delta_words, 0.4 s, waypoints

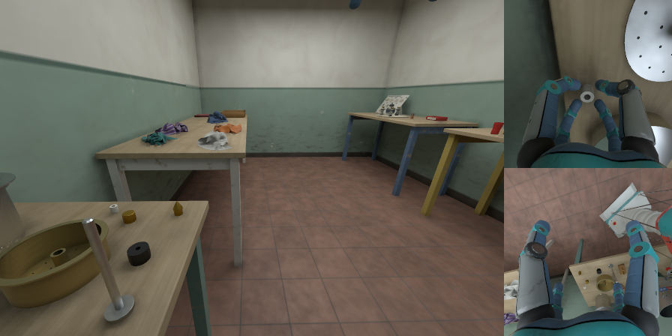R 196 -138 299, 0 100 0, -86 0 -51, 126, tips 0 -73 123, 72 0 123, 0 72 123, -72 0 123. L -724 306 -423, 0 100 1, 68 -1 74, 33, tips 0 23 123, 24 0 123, 0 -23 123, -23 0 123. Base. Camera 328, 0 35 94, 100 0 0

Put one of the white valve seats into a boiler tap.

R right 0r500500500 L left 1 tipaway 0 close 9t500496500i495500500m500506499r504500500 B500500500
